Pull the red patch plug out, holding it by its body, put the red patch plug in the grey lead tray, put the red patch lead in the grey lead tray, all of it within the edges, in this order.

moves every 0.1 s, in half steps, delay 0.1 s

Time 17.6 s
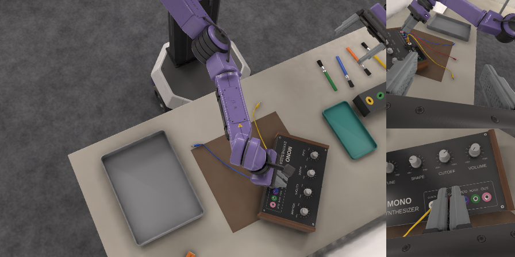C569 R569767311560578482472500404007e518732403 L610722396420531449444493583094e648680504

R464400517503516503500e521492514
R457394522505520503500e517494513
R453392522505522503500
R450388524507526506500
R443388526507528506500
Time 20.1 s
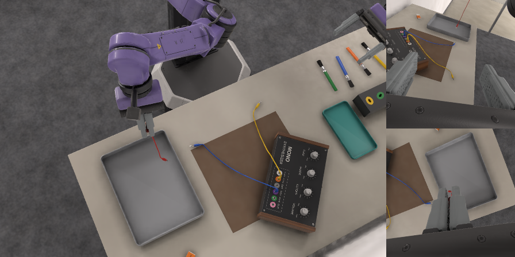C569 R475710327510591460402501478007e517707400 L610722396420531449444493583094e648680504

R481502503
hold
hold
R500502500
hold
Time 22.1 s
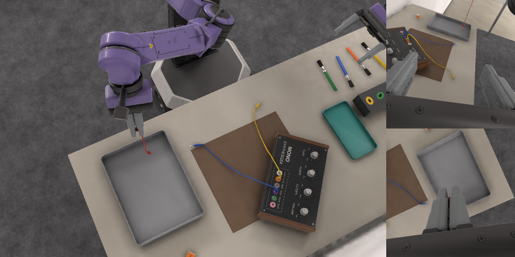C569 R471710327508591460402500482007e516706399 L610722396420531449444493583094e648680504

hold
hold
hold
hold
hold
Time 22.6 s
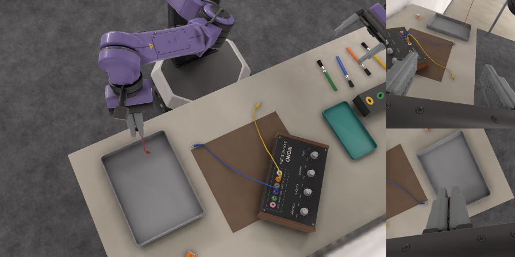C569 R471710327508591460402500482007e516706399 L610722396420531449444493583094e648680504

hold
hold
hold
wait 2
R502512501
R504526501
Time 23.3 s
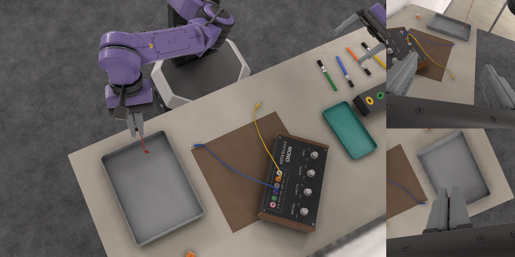C569 R471710327508591460402500482007e516706399 L610722396420531449444493583094e648680504

R508548500
R508564500
R503578495e507558504 Le499498504
R497584489498498499500e498566499
R485588479
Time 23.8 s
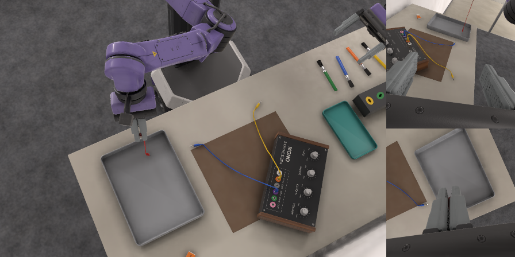C569 R472720327508591460402500482007e518714400 L610722396420531449444493583094e648680504

R477588469496496499500
R474592460494496498500
R473594453e465566491
R481596449492498500500
R488598445492498500500
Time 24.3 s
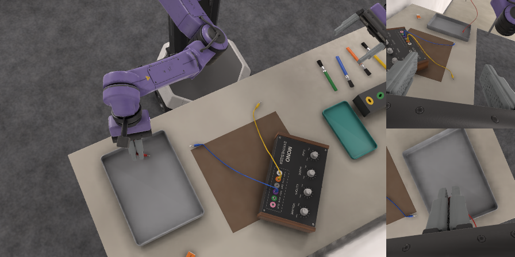C569 R468737321509590458402501480007e513728398 L610722396420531449444493583094e648680504

R499598444492496500500
R509596444492496498500
R524592449492496498500
R538588452492496498500
R551582456492496500500e502530515
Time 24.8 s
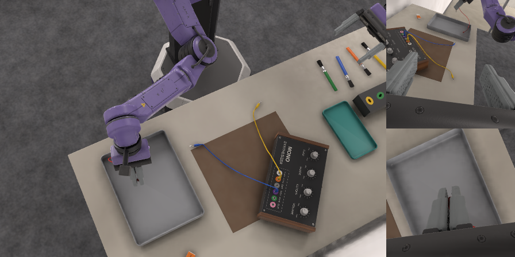C569 R468761308511588454403501477007e507739398 L610722396420531449444493583094e648680504

R558578460492498500500
R559572464492498498500
R556568468494498498500
R547558473494498498500
R534550480
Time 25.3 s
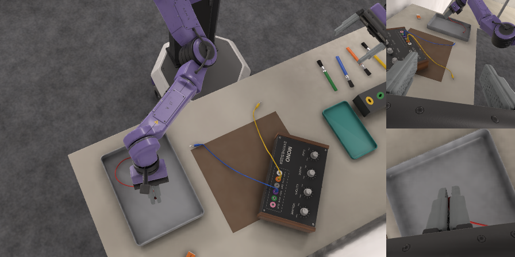C569 R478776300513586450403500476007e508745401 L610722396420531449444493583094e648680504

R522534487
R512522493498498499523
hold
hold
R500502500
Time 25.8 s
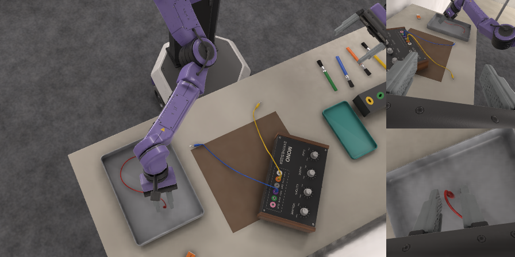C569 R484785296514585449403500474030e508746402 L610722396420531449444493583094e648680504

R500500500500500500507
R501492504
R498480508500500500509
R496458514
R495438519500500500507
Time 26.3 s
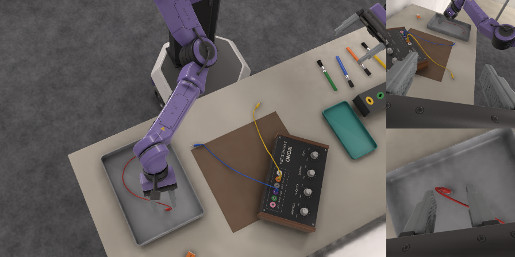C569 R484784297514585449403500474046e509746402 L610722396420531449444493583094e648680504

R496420524e516482500
R493410527502500501512e513478497
R492402529
R492394529
R492394529
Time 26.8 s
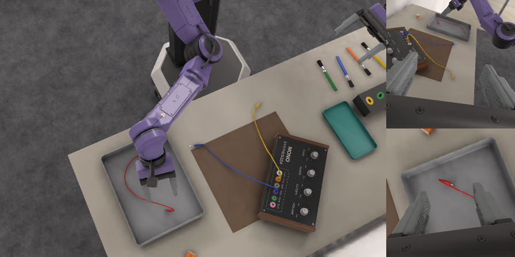C569 R483766302514585449403500474065e512742402 L610722396420531449444493583094e648680504

R493398527
R494418521
R496440515e500474492
R498468508
hold
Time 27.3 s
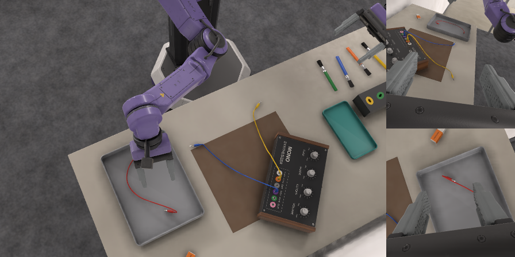C569 R482745307514585449403500474065e515733401 L610722396420531449444493583094e648680504

R500500500500500500500
hold
hold
hold
hold
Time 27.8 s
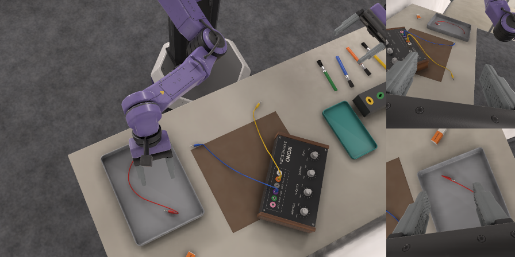C569 R481744308514585449403500474065e514733400 L610722396420531449444493583094e648680504

hold
hold
hold
hold
hold
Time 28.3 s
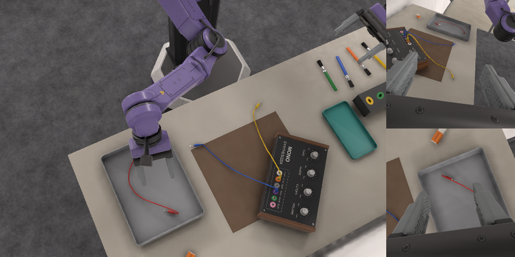C569 R481744308514585449403500474065e514733400 L610722396420531449444493583094e648680504

hold
hold
hold
hold
hold
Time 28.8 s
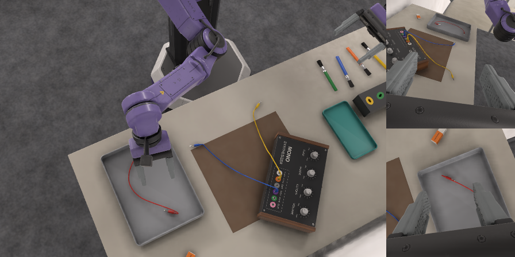C569 R481744308514585449403500474065e514733400 L610722396420531449444493583094e648680504

hold
hold
hold
hold
hold
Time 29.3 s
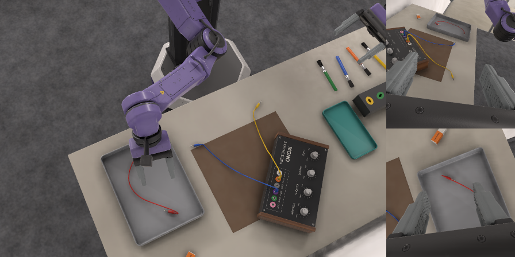C569 R481744308514585449403500474065e514733400 L610722396420531449444493583094e648680504

hold
hold
hold
hold
hold
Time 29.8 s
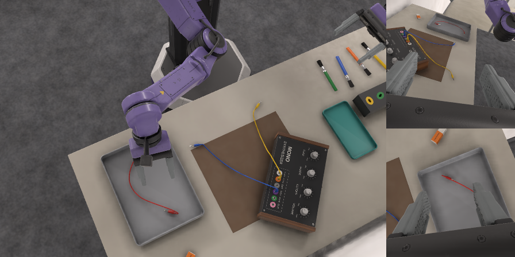C569 R481744308514585449403500474065e514733400 L610722396420531449444493583094e648680504

done
